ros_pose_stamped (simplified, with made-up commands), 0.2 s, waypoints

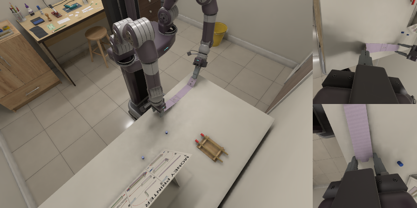R 374 -249 37, -1 4 -100, 100 0 -1, 47. L 374 110 56, 18 -62 -76, 0 -77 63, 0. Base. Camera 739 -571 863, -42 36 -83, 72 70 -6
right_pose: {position: {x: 0.3741, y: -0.2487, z: 0.0369}, orientation: {x: -0.706, y: -0.708, z: -0.012, w: 0.015}}
right_gripper: {position: 0.0474}
left_pose: {position: {x: 0.3739, y: 0.1099, z: 0.0564}, orientation: {x: 0.938, y: 0.030, z: 0.083, w: 0.335}}
left_gripper: {position: 0.0003}
base: {forward: 0.0000, left: 0.0000, turn_left: 0.000}

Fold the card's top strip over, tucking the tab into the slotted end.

right_pose: {position: {x: 0.3743, y: -0.2418, z: 0.0482}, orientation: {x: -0.706, y: -0.708, z: 0.019, w: -0.016}}
right_gripper: {position: 0.0453}
left_pose: {position: {x: 0.3743, y: 0.1096, z: 0.0563}, orientation: {x: 0.937, y: 0.031, z: 0.084, w: 0.337}}
left_gripper: {position: 0.0000}
base: {forward: 0.0001, left: 0.0001, turn_left: 0.000}
